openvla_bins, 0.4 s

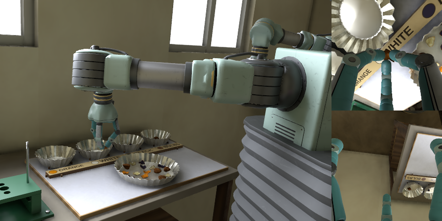R 326 -53 1206, -9 97 24, -94 -1 -33, 142, tips 0 -82 147, 71 41 147, -71 41 147. L -210 113 1083, -5 94 32, 92 -8 38, 9, tips 0 14 145, 11 -6 145, -10 -7 144. Base. Camera 468, 9 -97 -24

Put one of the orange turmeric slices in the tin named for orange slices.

128 128 128 128 128 128 255 128 128 128 128 128 128 128 128 128 54 128 123 137 123 122 0 128 128 128 128 128 128 128 128 128 128 128 128
